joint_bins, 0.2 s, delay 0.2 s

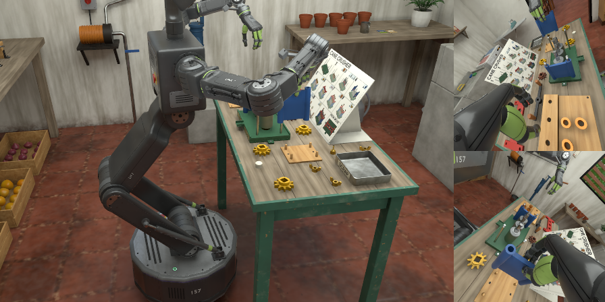R joints 101 67 -83 105 124 -79 -43, 406 -237 1049, -1 0 -100, 12 99 -1, 6, tips 15 36 124, 23 58 125, 5 58 125, -10 42 56, -22 42 51. L joints 115 75 -98 95 122 -77 -40, 439 338 1060, -1 0 -100, -47 88 0, 45, tips 15 -17 124, 24 -77 125, 6 -77 125, -10 -40 66, -21 -39 60. Torso joints 379. Base. Camera -232 -1501 1615, 25 83 -50, 96 -29 0

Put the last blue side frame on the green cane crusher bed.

144 114 124 138 131 136 154 0 127 128 128 128 127 127 128 128 128 127 129 128 128 128 128 128 128 128 128 128 128 128 120 128 128 128 128 128 128 128 128 128 128 128 128 128 128 128 128 128 128 128
